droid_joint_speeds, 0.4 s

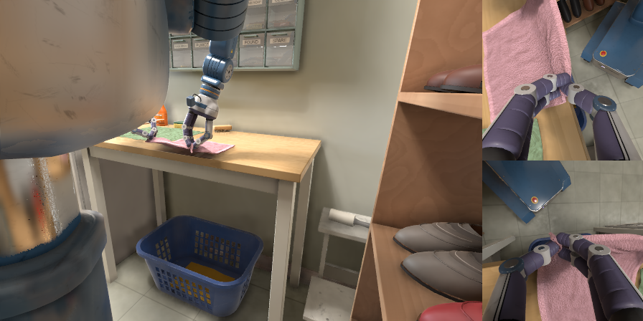R joints 141 17 127 22 -20 -85, 408 -186 855, -4 36 -93, 60 75 26, 0, tips 0 -14 144, 12 -1 146, -12 0 145. L joints 117 -20 72 50 -64 -77, 538 -48 856, -31 -51 -80, -51 80 -31, 0, tips 0 4 145, 12 3 144, -12 -8 147. Torso joints 692. Camera -317 -176 1019, 93 -22 -29, -22 -98 2

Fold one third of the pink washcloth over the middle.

[0.02, 0.06, 0.07, 0.11, 0.03, -0.15, 1.00, 0.000, 0.000, 0.000, 0.000, 0.000, 0.000, 0.000, 0.000, 0.000, 0.06, 0.02, 0.13, 0.04, 0.03, -0.09, 1.00, 0.000, 0.000, 0.000, 0.000, 0.000, 0.000, 0.000, 0.000, 0.000, 0.000]
